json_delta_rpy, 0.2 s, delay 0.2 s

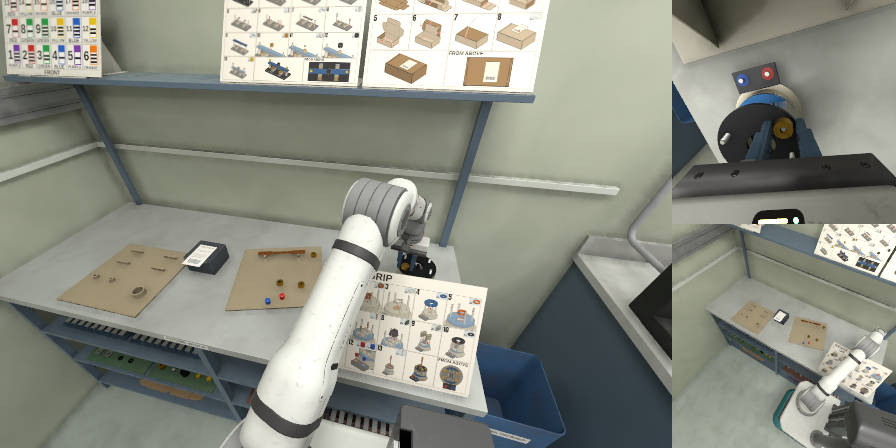R -147 -615 142, 0 0 -100, 99 -16 0, 31. Base. Head -77 36. Camera -58 64 780, 18 -79 -59, -98 -22 0

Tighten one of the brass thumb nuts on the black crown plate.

{"arm": {"position": {"x": 0.0, "y": 0.0, "z": -0.4}, "rotation": {"roll": 0.0, "pitch": 0.0, "yaw": 22.5}}}
